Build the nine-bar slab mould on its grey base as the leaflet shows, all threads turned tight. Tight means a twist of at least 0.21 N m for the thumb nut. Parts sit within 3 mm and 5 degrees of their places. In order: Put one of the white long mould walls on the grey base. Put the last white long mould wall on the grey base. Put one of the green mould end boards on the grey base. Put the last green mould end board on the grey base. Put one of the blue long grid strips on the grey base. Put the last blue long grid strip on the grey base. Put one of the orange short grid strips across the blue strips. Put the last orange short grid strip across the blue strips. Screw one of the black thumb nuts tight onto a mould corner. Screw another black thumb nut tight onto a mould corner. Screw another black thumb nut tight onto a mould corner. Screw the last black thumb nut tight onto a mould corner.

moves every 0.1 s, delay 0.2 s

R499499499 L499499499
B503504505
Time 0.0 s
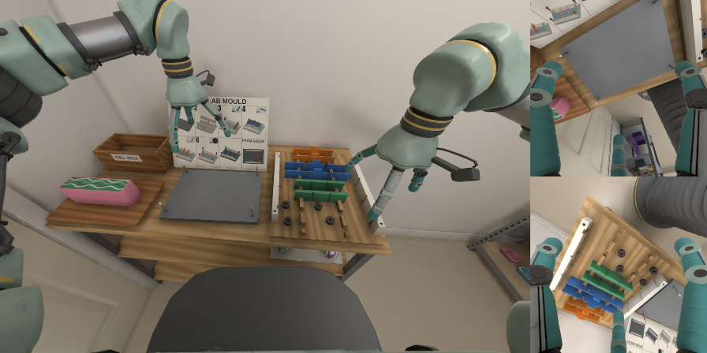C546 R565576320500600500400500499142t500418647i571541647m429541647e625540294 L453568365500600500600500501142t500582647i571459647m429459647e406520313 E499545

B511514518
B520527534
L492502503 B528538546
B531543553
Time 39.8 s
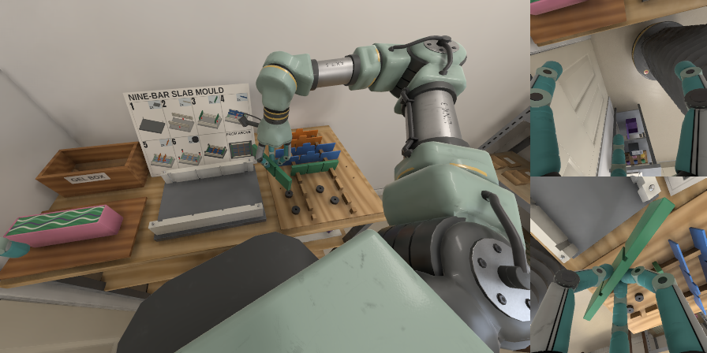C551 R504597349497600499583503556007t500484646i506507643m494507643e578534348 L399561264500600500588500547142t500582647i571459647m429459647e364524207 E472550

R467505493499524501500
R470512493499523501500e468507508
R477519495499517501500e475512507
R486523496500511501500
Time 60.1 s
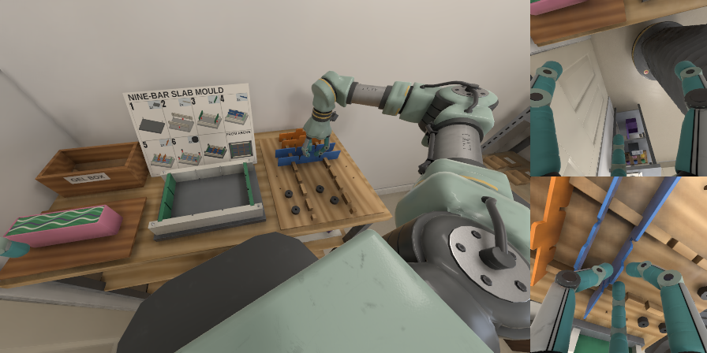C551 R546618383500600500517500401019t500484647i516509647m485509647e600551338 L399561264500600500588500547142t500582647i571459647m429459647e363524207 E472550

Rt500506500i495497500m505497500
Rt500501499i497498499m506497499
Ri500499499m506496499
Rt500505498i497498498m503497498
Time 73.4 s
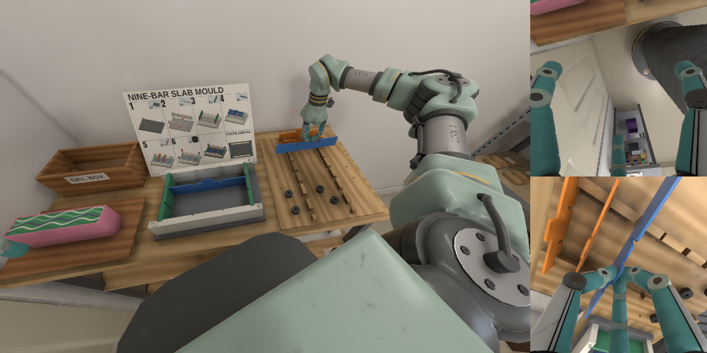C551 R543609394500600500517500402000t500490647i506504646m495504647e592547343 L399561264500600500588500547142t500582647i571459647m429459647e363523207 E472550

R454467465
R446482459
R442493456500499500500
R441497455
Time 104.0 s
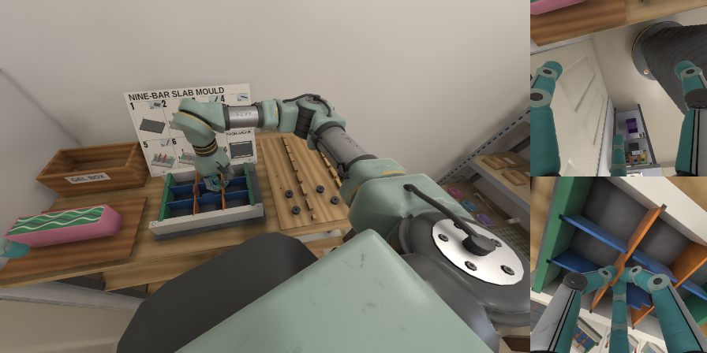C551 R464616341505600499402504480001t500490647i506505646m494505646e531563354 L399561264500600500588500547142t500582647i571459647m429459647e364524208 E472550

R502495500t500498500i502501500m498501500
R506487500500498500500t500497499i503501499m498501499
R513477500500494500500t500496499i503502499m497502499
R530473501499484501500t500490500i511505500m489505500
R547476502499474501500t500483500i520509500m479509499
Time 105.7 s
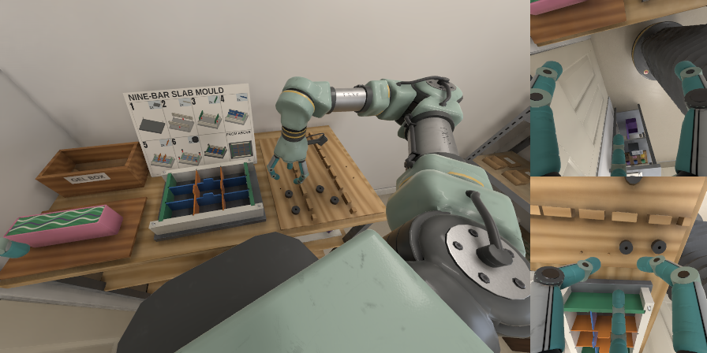C551 R521607345501600500478500403053t500466647i530517647m471517647e591550344 L399561264500600500588500547142t500582647i571459647m429459647e363524207 E472550

R558519503500466500500
R546532502500473500500
R529538501500482500500
R515533500
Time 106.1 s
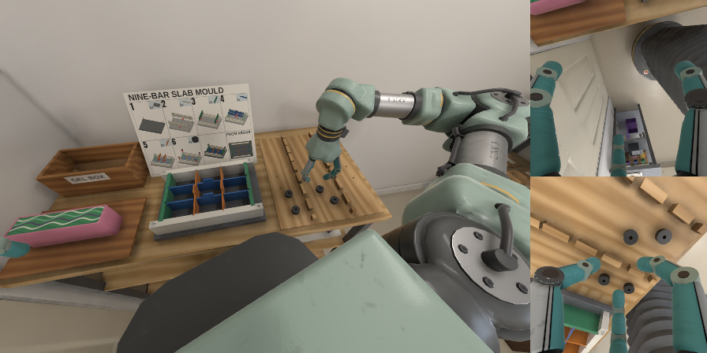C551 R543609347500600500521500402053t500466647i530517647m471517647e611550329 L399561264500600500588500547142t500582647i571459647m429459647e363524208 E472550

R506522499
hold
hold
hold
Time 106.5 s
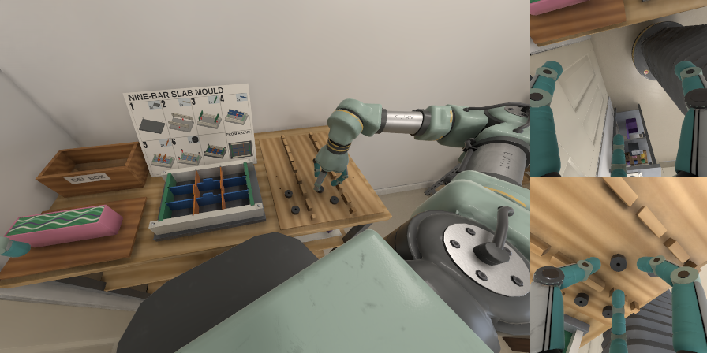C551 R550620347500600499536500407053t500466647i530517647m471517647e616553323 L399561264500600500588500547142t500582647i571459647m429459647e363524208 E472550

hold
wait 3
R498498499
hold
hold
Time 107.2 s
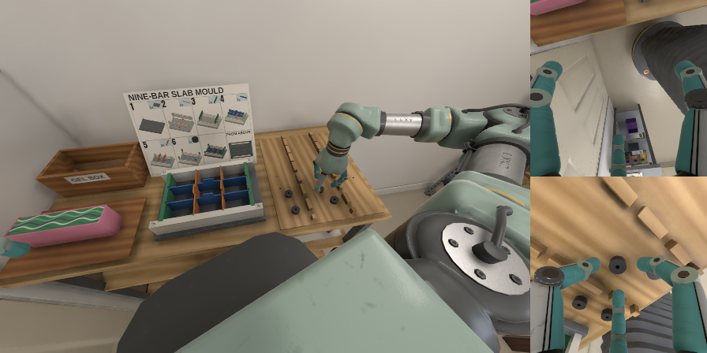C551 R550621347500600500536500407053t500466647i530517647m471517647e616553323 L399561264500600500588500547142t500582647i571459647m429459647e363524208 E472550

hold
hold
R500505499t500501500i498499500m502499500
R500511499t500505499i493496498m507496498
R500517499t500503500i497498500m503499500
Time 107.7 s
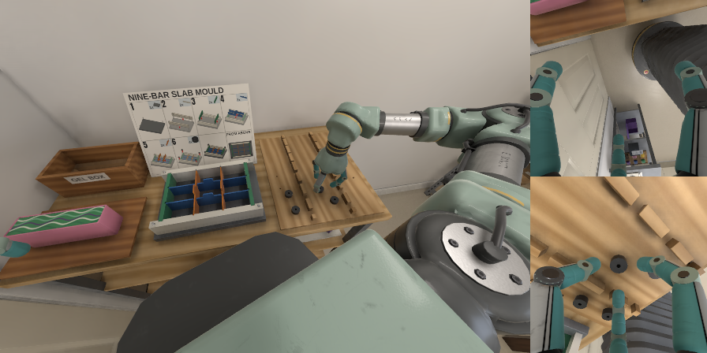C551 R550621347500600500536500407053t500466647i530517647m471517647e616553323 L399561264500600500588500547142t500582647i571459647m429459647e363524208 E472550

R500518499t500504499i495497499m504498499
R500515499t500509498i490494497m510494497
R500511498t500501500i498499500m502499500
R500506499t500506499i493496498m507496498
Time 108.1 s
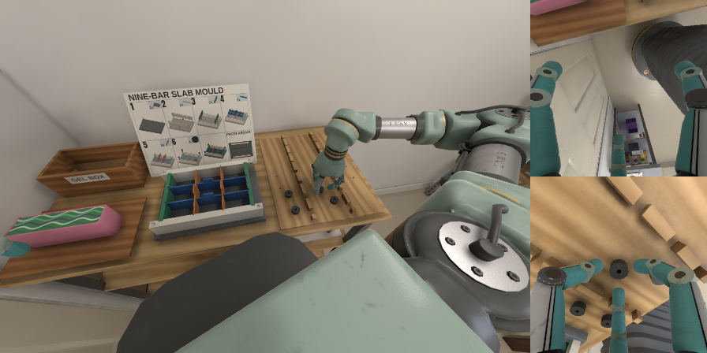C551 R550626347500600500536500407044t500469646i526515646m475515646e615555324 L399561264500600500588500547142t500582647i571459647m429459647e363524208 E472550

Rt500497501i505503502m495503502
hold
Rt500496501
hold
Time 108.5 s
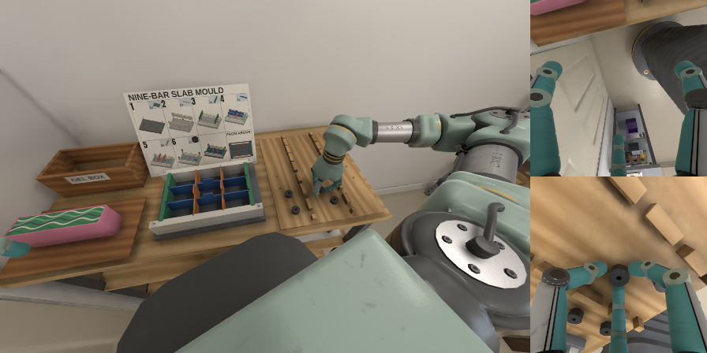C551 R550629347500600500536500407031t500475645i520511645m481511645e615555324 L399561264500600500588500547142t500582647i571459647m429459647e363524208 E472550

hold
R500499499t500508500i493496500m507496500
Rt500511500i490494500m510494500
R500500499t500511500i490494500m510494500
Rt500502500i497498499m503498499
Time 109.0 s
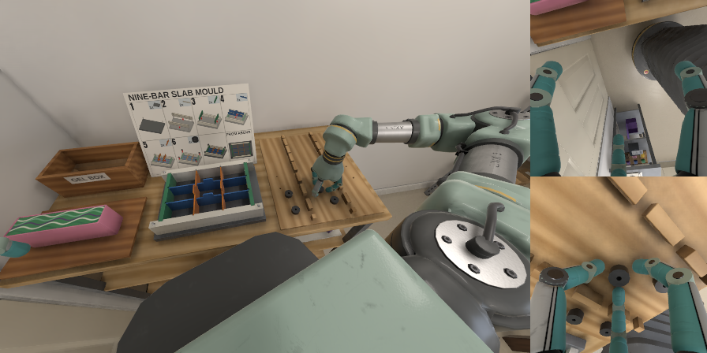C551 R550629347500600500536500407039t500473646i524514647m476514647e615555324 L399561264500600500588500547142t500582647i571459647m429459647e363524208 E472550

Rt500505498i492496496m507496496
Rt500510495i486492492m513492492
R500498499t500512494i484491491m515491491
Ri485492492
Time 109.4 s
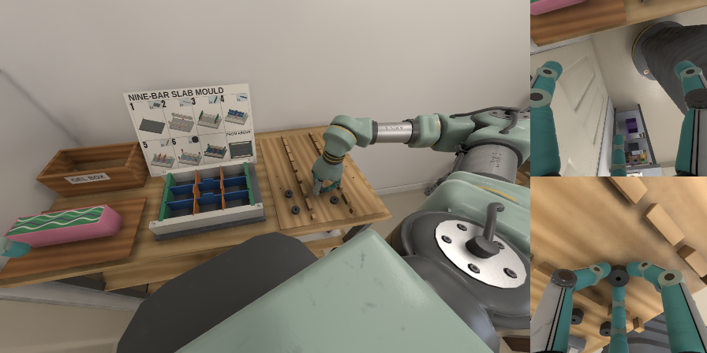C551 R550629347500600500536500407024t500480647i518510647m483510647e615555324 L399561264500600500588500547142t500582647i571459647m429459647e363524208 E472550

R500497499m514492493
R500495499
R500485499
R500471499
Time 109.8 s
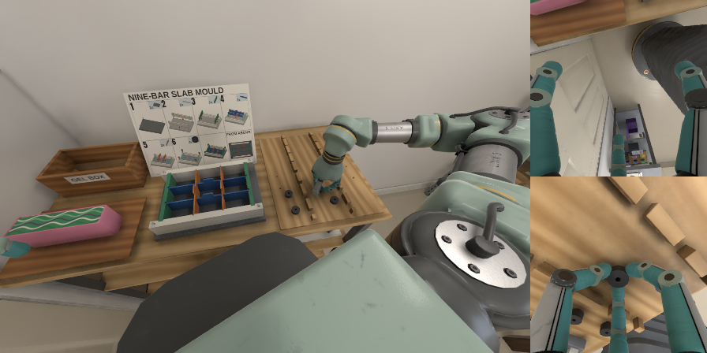C551 R550629347500600500536500407021t500481646i516510646m484509645e615555324 L399561264500600500588500547142t500582647i571459647m429459647e363524208 E472550

R498454500500497500500
R495442501500492500500
R488445503500482500500
R480455505500471500500
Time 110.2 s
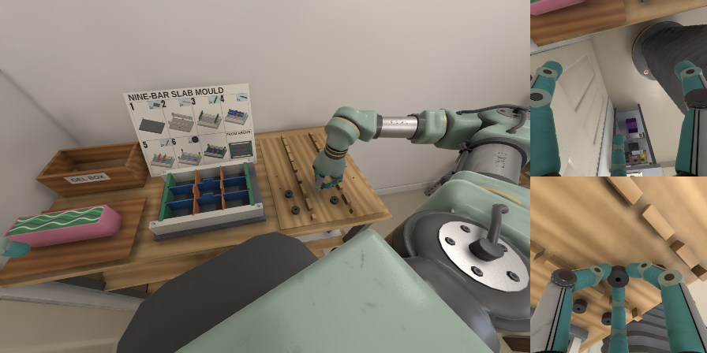C551 R550622347500600500537500407022t500481646i516510646m484509646e615554324 L399561264500600500588500547142t500582647i571459647m429459647e363524208 E472550

R475473508500463500500i487491492e476487523
R472486509500459500500e473489525
R471495510500458500500e474491524
R471498509500458500500e473491523
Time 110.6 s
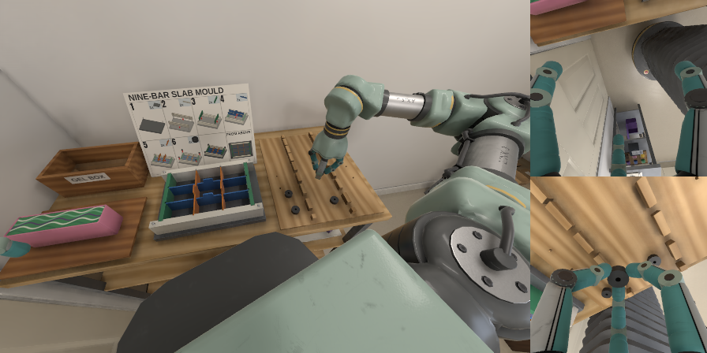C551 R544607349500600500560500420021t500481646i516510646m484509646e611550328 L399561264500600500588500547142t500582647i571459647m429459647e363524208 E472550

R471498509500458500500e473491522
R472499509501458500500e471492521
R472499510501458500500
R471499510501458500500
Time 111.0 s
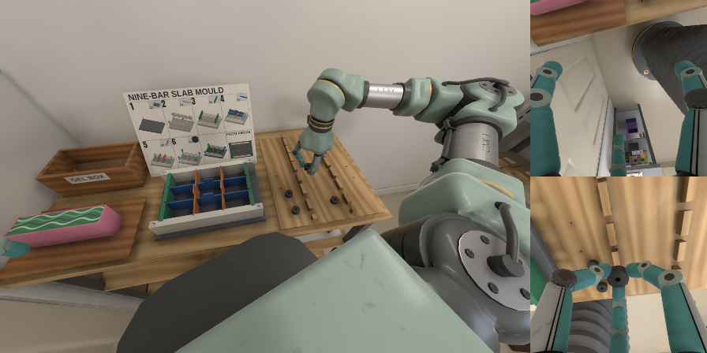C551 R536606352500600499588500452021t500481646i516509645m484509646e603546335 L399561264500600500588500547142t500582647i571459647m429459647e363524208 E472550

R471499510500458500500
R471499509500458500500
R472499510500458501500
R472498509500458501500
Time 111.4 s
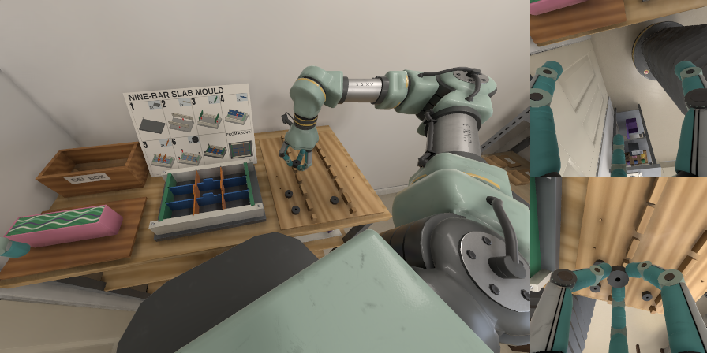C551 R525606356500600500600500503021t500481646i516509645m484509646e594544342 L399561264500600500588500547142t500582647i571459647m429459647e363524208 E472550

R472498509500458501500
R472498510501458500500
R472499510501458500500
R471499510501458500500
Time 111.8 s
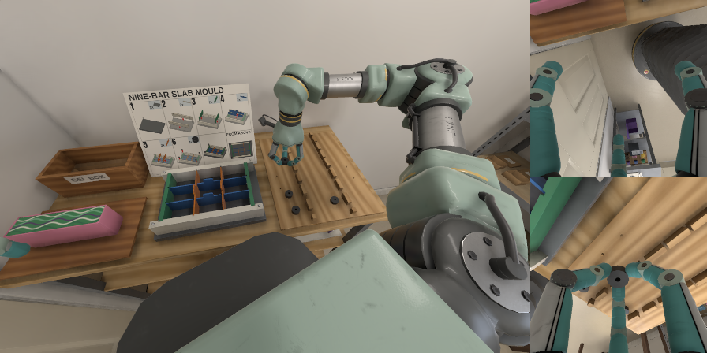C551 R516606360500600500587500549021t500481646i516509645m484509646e585542346 L399561264500600500588500547142t500582647i571459647m429459647e363524208 E472550

R471499509500458500500
R472499509500458500500
R472498509500458500500
R472498510500458500500
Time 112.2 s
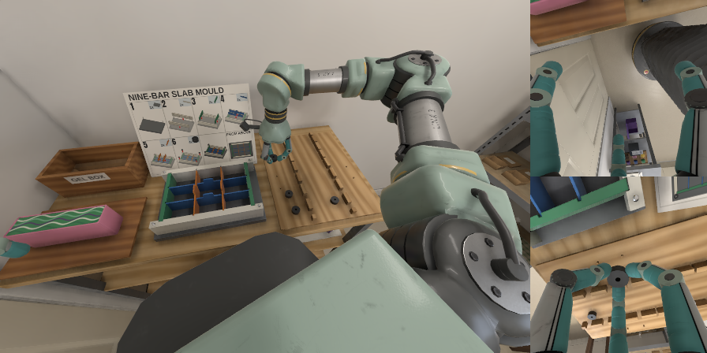C551 R507606363500600500555500583021t500481646i516509645m484509646e576540350 L399561264500600500588500547142t500582647i571459647m429459647e364524207 E472550

R472498510500458500500
R472499510500458501500
R472500510500458501500
R473503509501460501500
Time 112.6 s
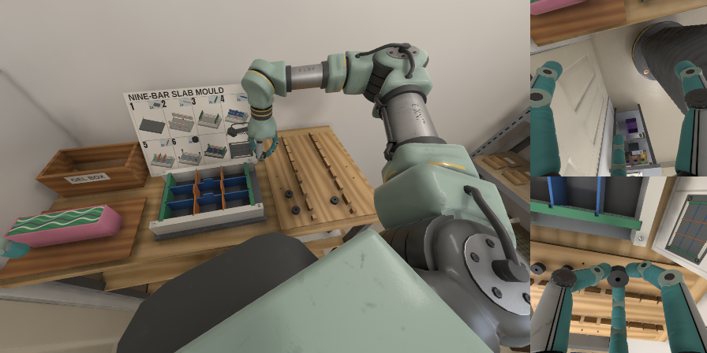C551 R497606367500600500511500599021t500481646i516509645m484509646e566537352 L399561264500600500588500547142t500582647i571459647m429459647e364524207 E472550

R479510507501468500500
R485515504501477500500
R493513502500487500500i487492493m513491492
hold
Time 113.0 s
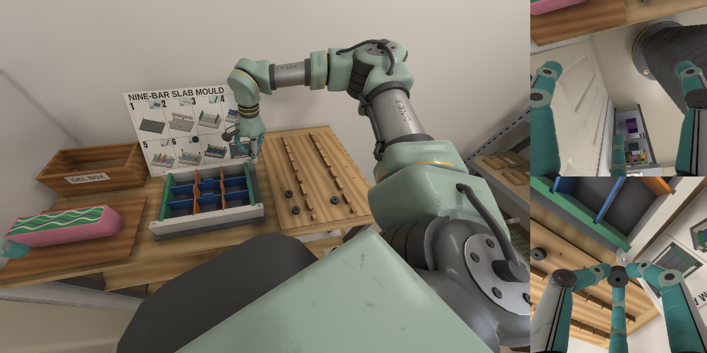C551 R488607370500600500467500594021t500481646i516509645m484509646e556536354 L399561264500600500588500547142t500582647i571459647m429459647e364524207 E472550

R500502500
hold
hold
hold
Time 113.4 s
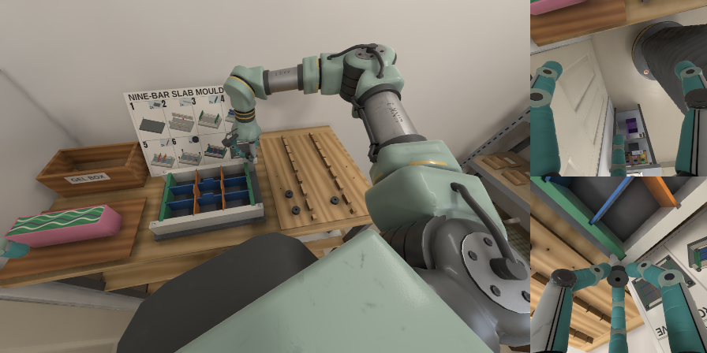C551 R486610371500600500456500590021t500481646i516509645m484509645e554538354 L399561264500600500588500547142t500582647i571459647m429459647e364524207 E472550

hold
hold
R502498499
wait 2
R503499500
R503500500
hold
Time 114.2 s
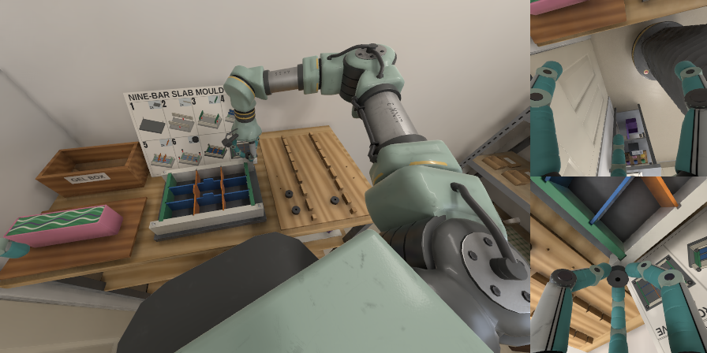C551 R486610371500600500456500590021t500481646i516509645m484509645e554538354 L399561264500600500588500547142t500582647i571459647m429459647e364524207 E472550

R502501499500499500500
Rt500512494i488492494m513492493
R501501499
R501503499
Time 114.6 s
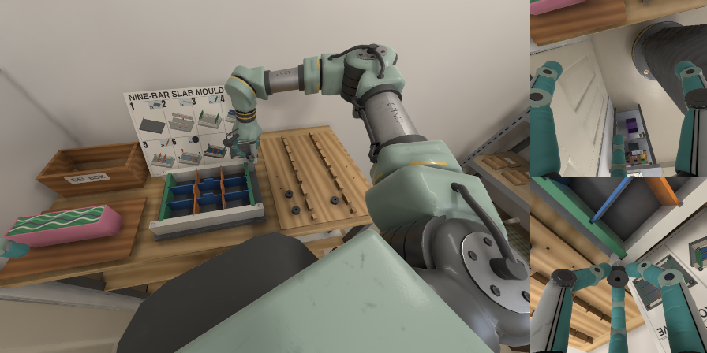C551 R487611371500600500456500590021t500481646i516509645m484509645e554538354 L399561264500600500588500547142t500582647i571459647m429459647e364524207 E472550

R501505499
R501505499
R501505499500501500500
R501503499500506500500
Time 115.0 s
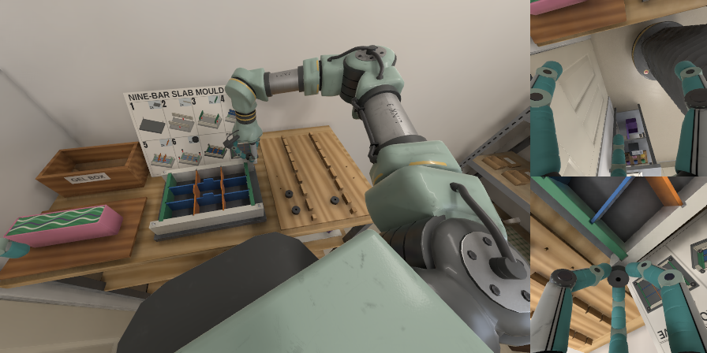C551 R487612371500600500456500590021t500481645i517509646m484509645e554539354 L399561264500600500588500547142t500582647i571459647m429459647e364524207 E472550

R501503500500514500500
R501502500500530500500
R502500499500544500500i486492493m512490494
R502500499500555500500
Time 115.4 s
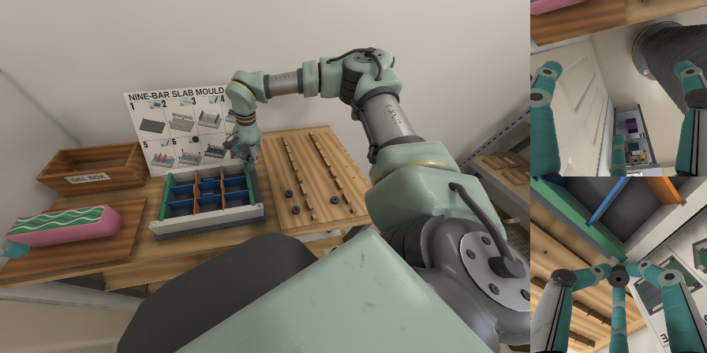C551 R487613371500600500461500592022t500482645i517509646m485510645e554540355 L399561264500600500588500547142t500582647i571459647m429459647e364524207 E472550

R502500499500560500500
R501500499500562500500
R501500499500562500500
R501500499500562500500
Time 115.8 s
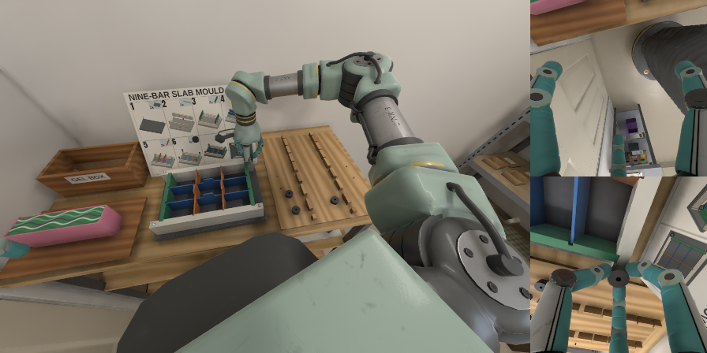C551 R487613371500600500513500599021t500481645i517509646m485510646e554542355 L399561264500600500588500547142t500582647i571459647m429459647e364524207 E472550

R502500499500559500500
R502500499500543500500
Rm511489493
hold
